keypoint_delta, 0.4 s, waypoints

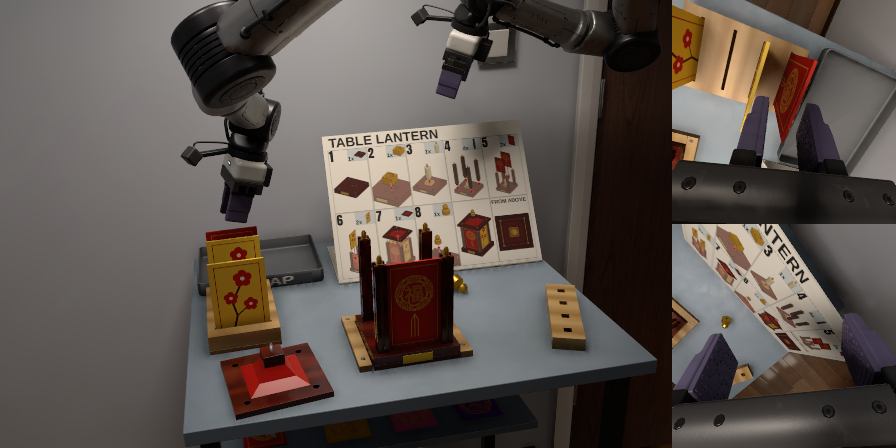R 213 224 1298, -25 94 24, 35 -14 92, 94. L -204 400 1111, -30 95 -6, -36 -5 93, 28. Base. Camera 593, -2 36 93, 100 6 0

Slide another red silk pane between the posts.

R500500500 L488511513497498501481493496 B500500500
